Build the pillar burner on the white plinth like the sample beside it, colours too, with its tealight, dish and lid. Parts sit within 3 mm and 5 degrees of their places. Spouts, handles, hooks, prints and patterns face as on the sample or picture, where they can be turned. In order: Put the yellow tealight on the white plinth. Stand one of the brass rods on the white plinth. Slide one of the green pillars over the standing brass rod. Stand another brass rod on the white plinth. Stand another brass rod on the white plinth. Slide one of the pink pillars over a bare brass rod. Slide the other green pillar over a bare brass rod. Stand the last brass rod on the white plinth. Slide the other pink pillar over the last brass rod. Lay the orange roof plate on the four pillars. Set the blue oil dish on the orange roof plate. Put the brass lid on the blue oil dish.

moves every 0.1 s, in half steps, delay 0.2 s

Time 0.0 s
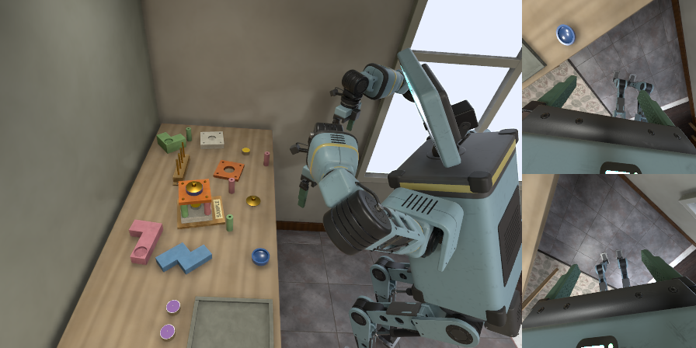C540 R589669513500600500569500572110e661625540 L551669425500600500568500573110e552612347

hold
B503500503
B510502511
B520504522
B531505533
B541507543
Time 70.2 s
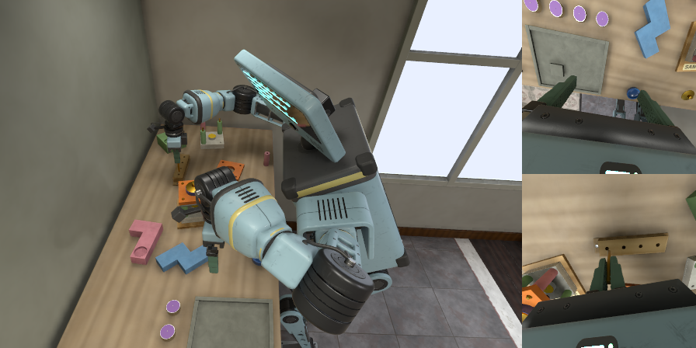C540 R430701501500600500486500599007e493652546 L483669371500600500505500600110e535611312

R552484588
R550490589
R550496589
R552496588
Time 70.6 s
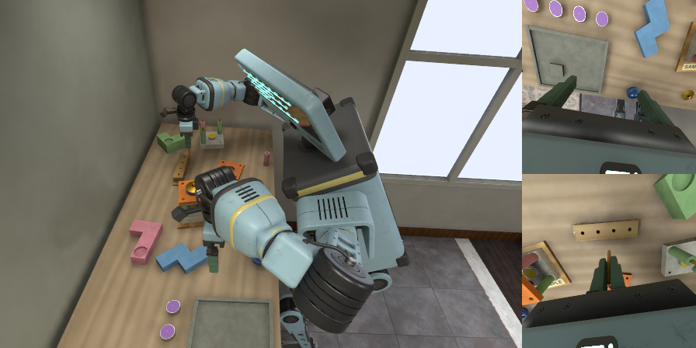C540 R440694517500600500486500599007e504649560 L483669371499600500505500600110e535611312

R553500590
R550502589
R550506589
R550512589e571506538
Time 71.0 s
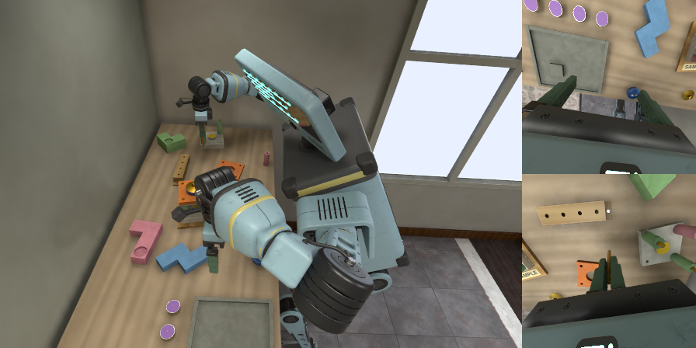C540 R451694537500600500486500599007e518651573 L483669371500600500505500600110e535611312

R547520584499500498500e568506533
R540528569
R531536552
R517536529
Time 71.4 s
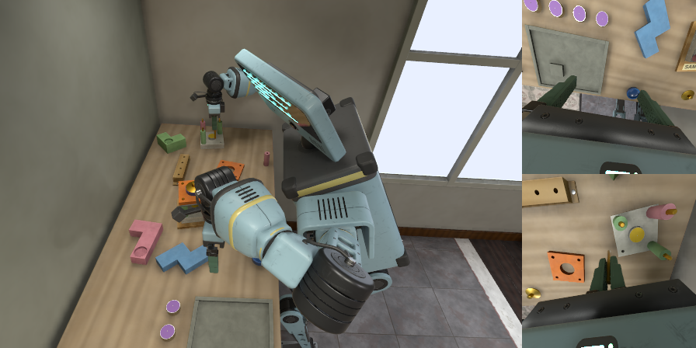C540 R462696556501600499486501599007e534653581 L483669371500600500505500600110e535611312

R506532512
R502518504
hold
hold
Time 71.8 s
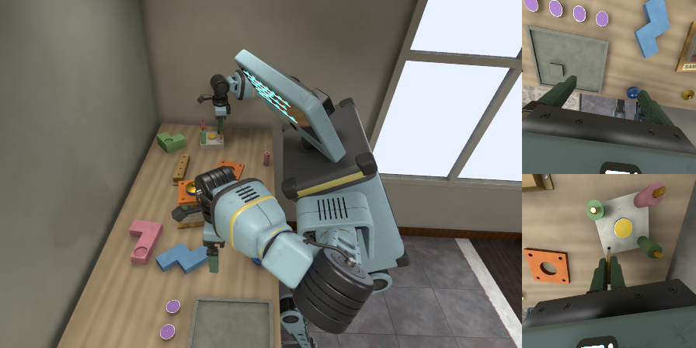C540 R466704563501600499486501599007e540656583 L483669371500600500505500600110e535611312

hold
R496504497
R496508497
R497510499502500499500
R497510499
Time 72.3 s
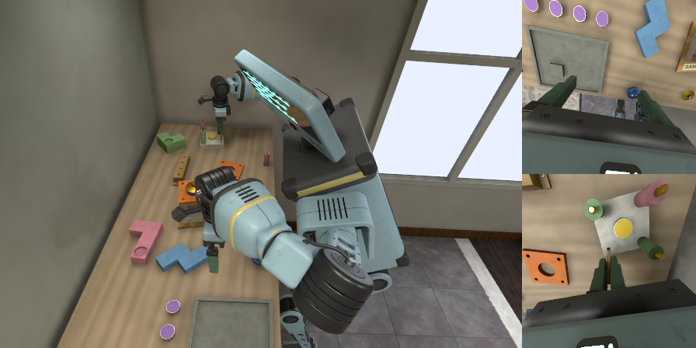C540 R466705563501600499486501599007e540656583 L483669371500600500505500600110e535611312

R499510498
R500512500
R501512502
R500512500
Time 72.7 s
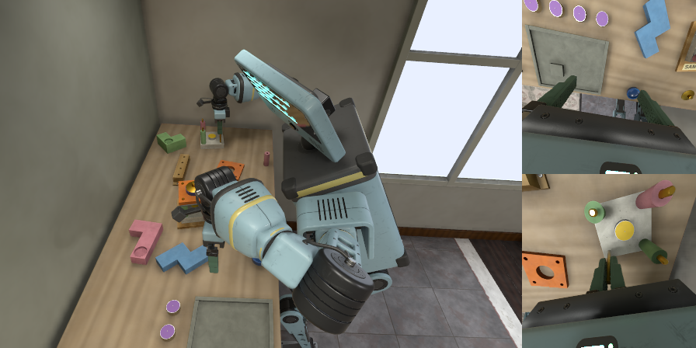C540 R466707563501600500486500599007e539657583 L483669371500600500505500600110e535611312

R500510500
R500510500
R500510500
R500510500
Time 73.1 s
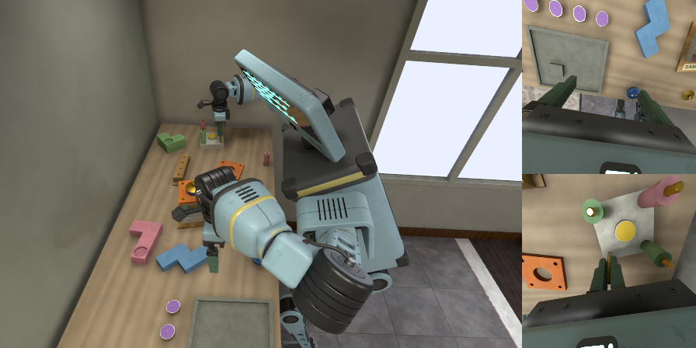C540 R466709563501600500486500599007e540657583 L483669371500600500505500600110e535611312

R500510500
R500510500
R500506500
R500500500
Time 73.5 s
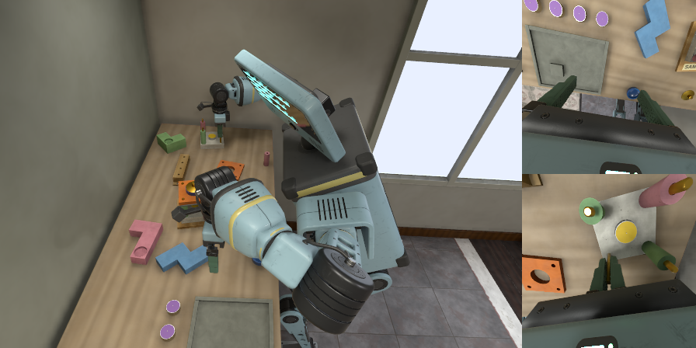C540 R466712563501600500486500599007e540658583 L483669371500600500505500600110e535611312

hold
hold
hold
hold
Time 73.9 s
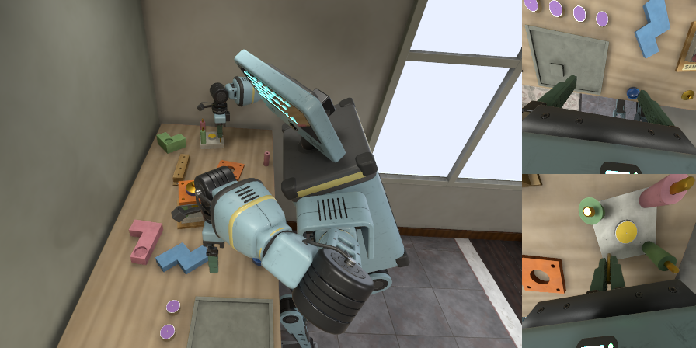C540 R466712563501600500486500599007e540658583 L483669371500600500505500600110e535611312

hold
R500500500500500500514
hold
hold
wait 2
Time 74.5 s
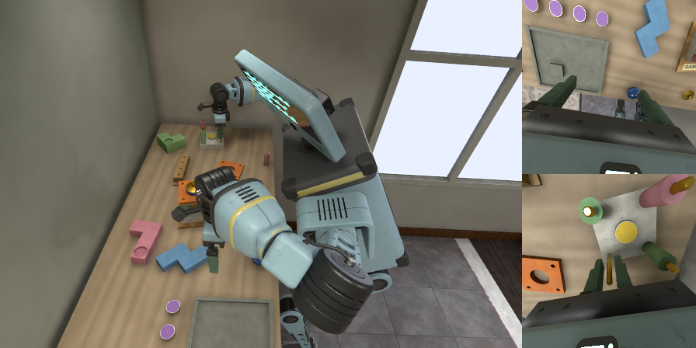C540 R466712563501600500486500599021e540658583 L483669371500600500505500600110e535611312

R500482500 L500510491500502500500
R500456500 L501526479500504500500
R501434497 L503544467500506500500
R502422495 L505556457500508500500
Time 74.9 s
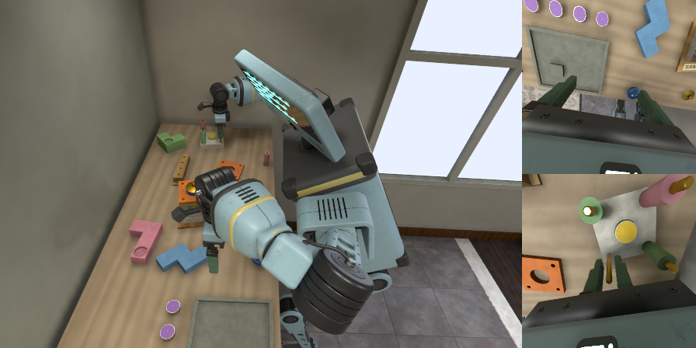C540 R466711563501600500486500599021e540658583 L483670370500600500505500600110e535612312

R510432475500502500500 L506562454500508500500
R523456448500504500500 L503564458500508500500
R541480427500504500500 L502556470500508500500
R555498418500506500520 L502544481
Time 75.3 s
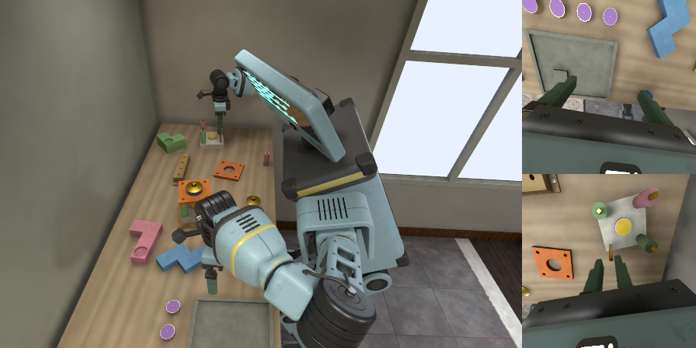C540 R467696561501600500486500599021e539655583 L484681362500600500510500599110e537623305

R574514429500506500500 L501526493498502501500
R591522449500506500521 L501510497
R600532471498506501500
R600540489497506499500
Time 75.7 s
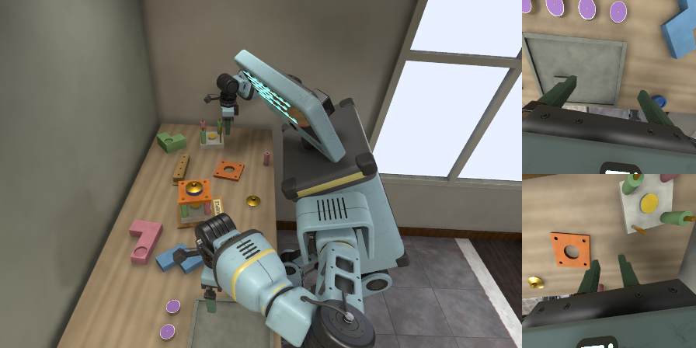C540 R478694545500600501490499599041e542655584 L484691357500600500514500599110e538631301

R579544500499506498500
R550546501
R523532502
R507514501
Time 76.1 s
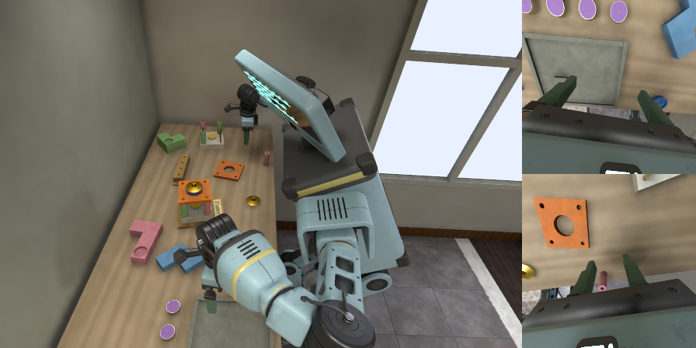C540 R498702541500600500495499600048e559657586 L485691357499600500514500599110e538631301

hold
hold
hold
B494500503
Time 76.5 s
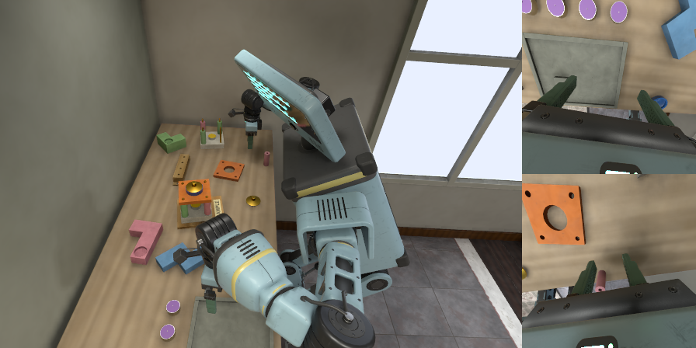C540 R501706541500600500495500600048e563657587 L485691357499600500514500599110e538631301

B481500509
B465500516
B453501522
B449501524
B452500522
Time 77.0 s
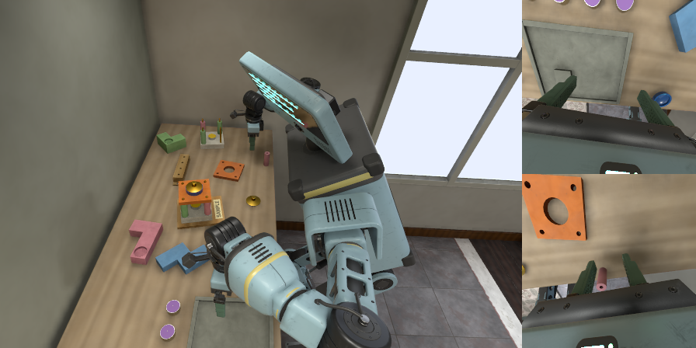C540 R505706539501600500492500600048e566657586 L493691354500600500511500599110e549631300

B461500518
B476500512
hold
R493502499
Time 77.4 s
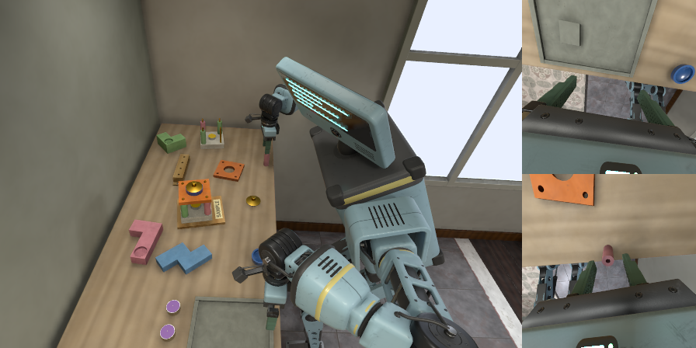C540 R520706533500600500486500599048e577657584 L521691347499600500505500600110e579631297

hold
hold
hold
hold
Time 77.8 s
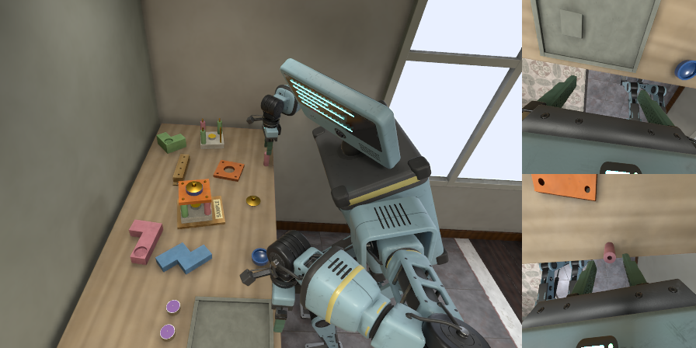C540 R520706532500600500485500599048e578657583 L522691347500600500504500600110e582631297

hold
R496520502
R496540502
R498550501
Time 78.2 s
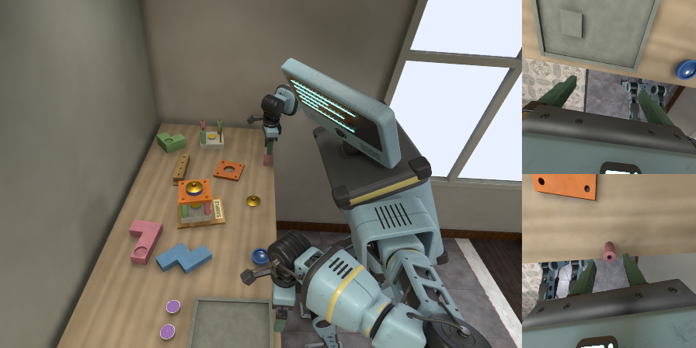C540 R521706532500600500485500599048e578657583 L523691347499600500504500600110e582631297

R497546499
R499536498
R500526500
R500514500498500501500
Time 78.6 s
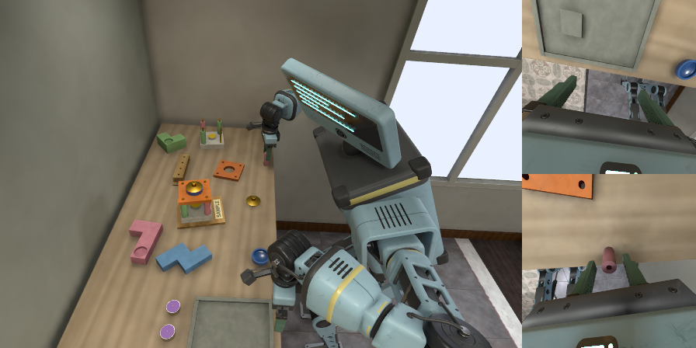C540 R520715533500600500485500599048e578658583 L523691347499600500504500600110e582631297

hold
hold
R500500500500500500469
hold
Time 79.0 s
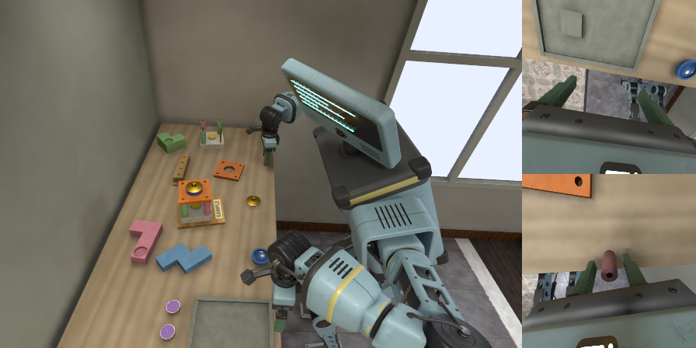C540 R520719533500600500485500599048e578659583 L523691347499600500504500600110e582631297

hold
hold
hold
hold
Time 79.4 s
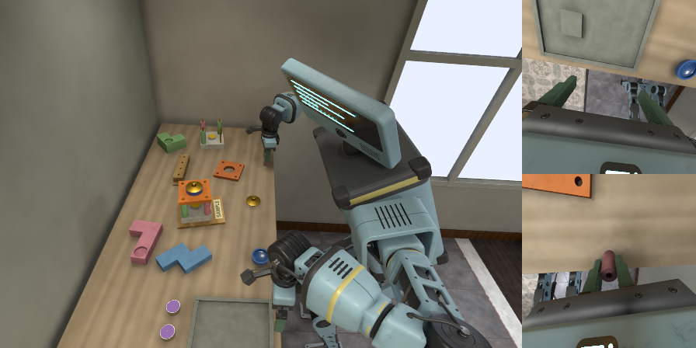C540 R520719533500600500485500599023e578659583 L523691347499600500504500600110e582631297

R500496500
R498480501500500500490
R495460503
R480444513
R460436523
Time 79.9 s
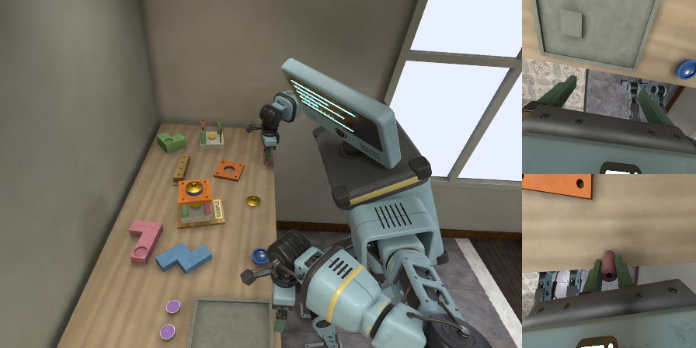C540 R520716533500600500485500599023e578659583 L523691347499600500504500600110e582631297

R442438532
R431442537
R427446542
R423450544503500501500
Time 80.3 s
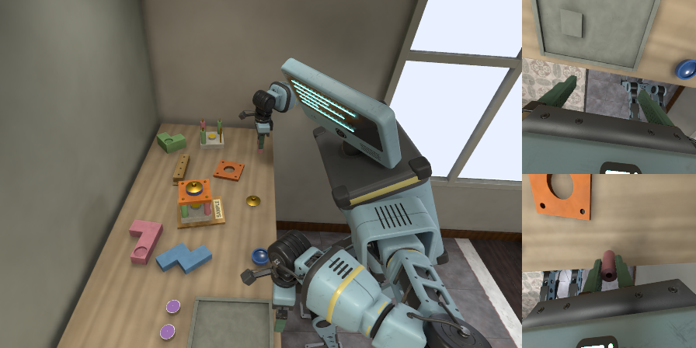C540 R510703538500600499485501599023e574658583 L523691347499600500504500600110e582631297

R422454544
R422456544e444486483
R420458545501500502500e443484480
R418462546e441484476
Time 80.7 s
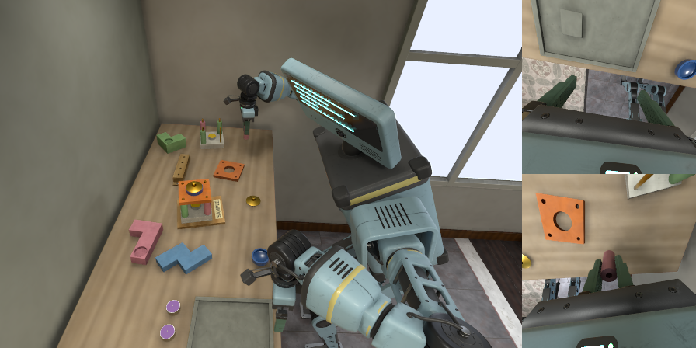C540 R494692548501600500485500599023e563657580 L523691347499600500504500600110e582631297

R418468546e438484471
R417476544e436484467
R428494539e446490469
R442510532e460496473
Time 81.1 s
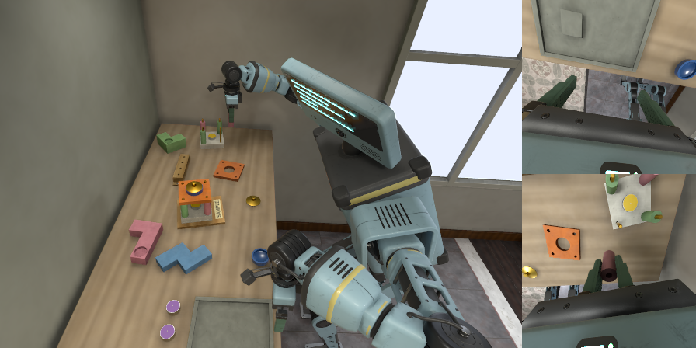C540 R476684557500600500485501599023e550653575 L523691347499600500504500600110e582631297

R465522520
R487528509
R497520504
hold
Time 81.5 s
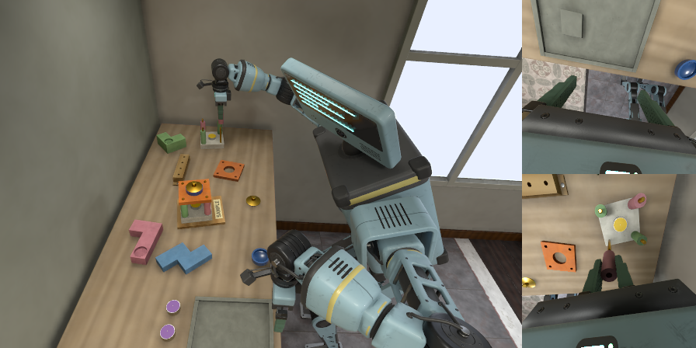C540 R466687563500600500485500599023e541652569 L523691347499600500504500600110e582630297

hold
hold
R497502499
R497506499
R499510498499500498500
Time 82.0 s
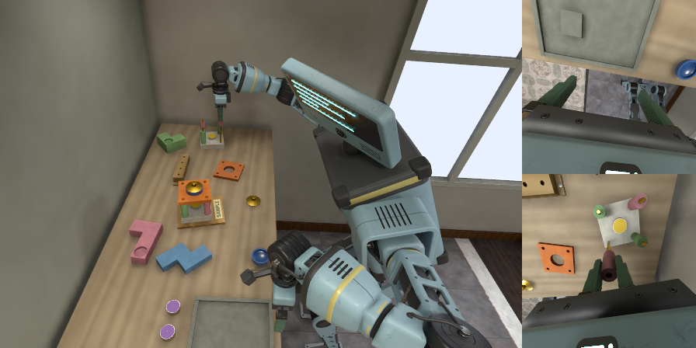C540 R466689563500600501485499599023e541653569 L523691347499600500504500600110e582631297

R499510498
R499510498
R500512500
R500512500
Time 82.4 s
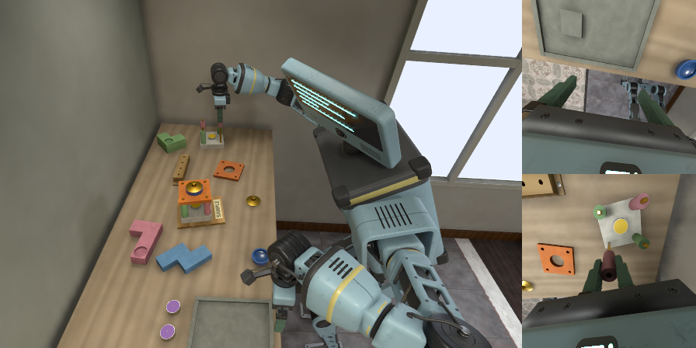C540 R466691563501600500485500599023e540653569 L523691347499600500504500600110e582631297

R500510500
R500510500
R500510500
R500508500
